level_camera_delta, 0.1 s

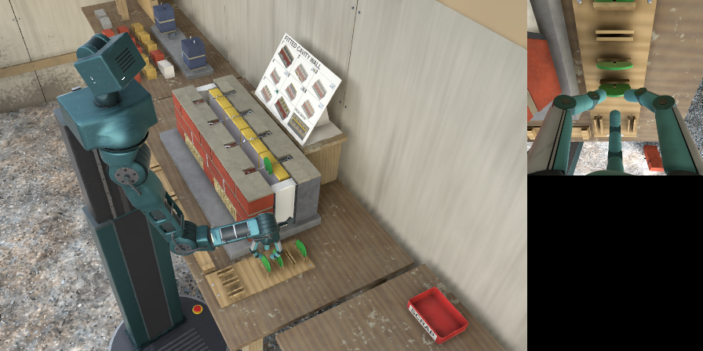R 16 1381 1074, 0 100 0, -4 0 -100, 32, tips 0 -24 153, 21 12 152, -21 12 152. Base. Camera 2245, 0 68 73, 100 0 0

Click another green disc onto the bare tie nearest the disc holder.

R500521501500500500499t500499500i500500500m501499500 B500500500
